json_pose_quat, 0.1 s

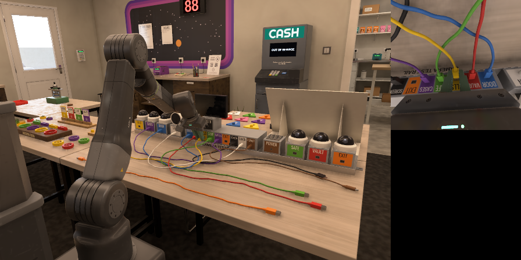R 686 75 57, 51 0 -86, 1 100 0, 14. Base. Camera -304 -561 453, 80 53 -29, 55 -84 -3
{"arm": {"position": [0.686, 0.075, 0.057], "rotation": [0.262, 0.004, 0.965, 0.000], "gripper": 0.014}, "base": [0.000, 0.000, 0.000]}

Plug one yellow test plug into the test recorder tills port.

{"arm": {"position": [0.692, 0.075, 0.058], "rotation": [0.262, 0.005, 0.965, 0.000], "gripper": 0.000}}
